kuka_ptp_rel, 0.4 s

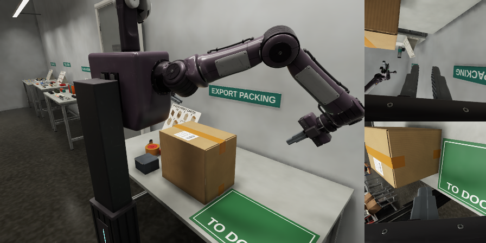R joints -33 116 -34 70 45 85 -17, 364 -526 380, 0 75 -66, 0 -66 -75, 0. L joints 84 51 -100 58 -42 65 37, 617 237 392, 10 -90 -42, 99 11 0, 20. Torso joints 896. Base. Camera -484 -684 725, 73 60 -32, 63 -78 -3

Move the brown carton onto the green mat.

R: PTP_REL {A1 0.10, A2 0.11, A3 -0.15, A4 0.15, A5 0.07, A6 -0.10, A7 0.03}
L: PTP_REL {A1 0.00, A2 0.02, A3 -0.04, A4 -0.05, A5 0.00, A6 0.08, A7 -0.04}
SET_base({forward -1.4, left -48.1, turn_left 1.04})
